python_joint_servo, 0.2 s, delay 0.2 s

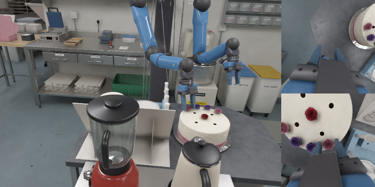R joints -26 29 72 -3 -83 8, 617 40 127, 29 10 -95, 31 -95 0, 46. L joints 18 4 123 2 -106 -5, 477 341 211, 35 8 -93, 22 -98 0, 46. Torso joints 804. Base. Camera 1598 -309 696, -89 8 -44, 7 100 3
right.servo_j([-0.460, 0.504, 1.250, -0.044, -1.445, 0.139])
right.gripper.move(0.046)
left.servo_j([0.323, 0.065, 2.151, 0.034, -1.852, -0.084])
left.gripper.move(0.046)
torso.move(0.804)
base.move(0.000, 0.000, 0.000)

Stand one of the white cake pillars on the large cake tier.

right.servo_j([-0.458, 0.504, 1.318, -0.045, -1.513, 0.138])
left.servo_j([0.274, 0.040, 2.187, 0.041, -1.870, -0.085])
